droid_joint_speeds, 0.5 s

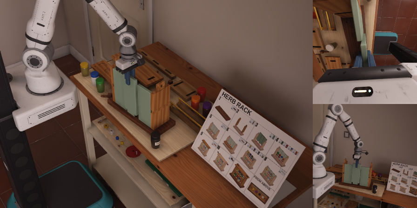R joints 39 15 131 -1 34 45, 353 -240 238, 0 0 -100, -99 -11 0, 14. Torso joints 598. Base. Camera -419 -1443 1310, 46 61 -65, 80 -61 0

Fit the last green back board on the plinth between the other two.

[-0.03, 0.09, 0.00, 0.00, -0.10, 0.04, 1.00, 0.000, 0.000, 0.000, 0.000]
